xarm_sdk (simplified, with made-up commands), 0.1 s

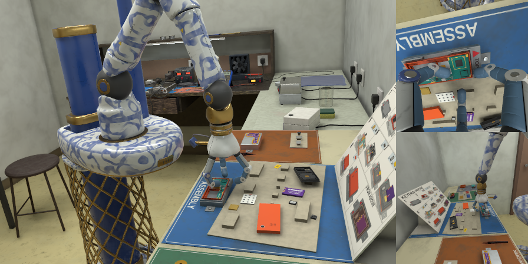R 417 105 24, 1 2 -100, 14 99 2, 47, tips 0 -32 132, 27 16 133, -28 16 133. Base. Camera 1035 -498 474, -73 61 -32, 66 74 -10
arm.set_servo_cartesian([416.6, 105.1, 23.8, 178.6, 0.1, 172.0])
arm.set_gripper_position(282)
arm.move_thumb(0.0, -31.7, 132.4)
arm.move_index(27.2, 15.7, 133.1)
arm.move_middle(-27.6, 15.5, 132.8)
base.move(0.0, 0.0, 0.0)

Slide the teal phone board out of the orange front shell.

arm.set_servo_cartesian([416.3, 104.2, 21.8, 178.6, 0.2, 172.0])
arm.set_gripper_position(285)
arm.move_thumb(0.0, -31.4, 132.4)
arm.move_index(26.6, 15.3, 133.0)
arm.move_middle(-27.3, 15.2, 132.7)
base.move(-0.1, 0.1, 0.0)
